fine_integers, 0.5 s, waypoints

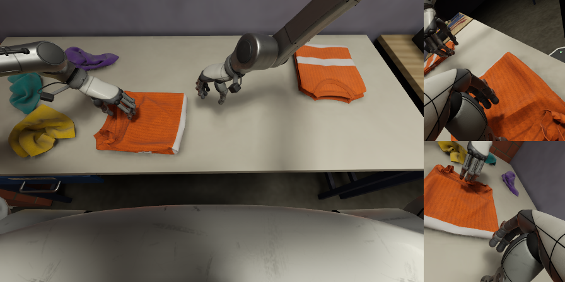R 542 0 953, 0 0 -100, 51 86 0, 48, tips 13 19 134, 25 83 135, 6 83 135, -12 84 131. L 507 336 905, 1 2 -100, 6 100 2, 57, tips 13 -15 134, 24 -88 135, 6 -89 135, -11 -88 131. Base. Head 0 62. Camera 120 2 1431, 47 0 -89, 0 -100 0
54233,30,95294,8295,30298,30,4831,1334,1862,13391,2471,8312,13538,636,8315,13529,-1179,8356,13146,50685,33617,90515,991,31334,305,5705,1274,-1507,13416,2446,-8756,13540,609,-8906,13540,-1111,-8846,13136,0,0,0,-17,10829

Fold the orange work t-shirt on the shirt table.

54252,37,95286,8296,30295,29,4855,1361,1928,13395,2469,8328,13539,634,8323,13526,-1174,8290,13148,47110,32816,89691,980,31410,-117,3296,1428,-3435,13115,2445,-7376,13443,605,-7909,13441,-1108,-7917,13137,-4,2,-5,-21,10824
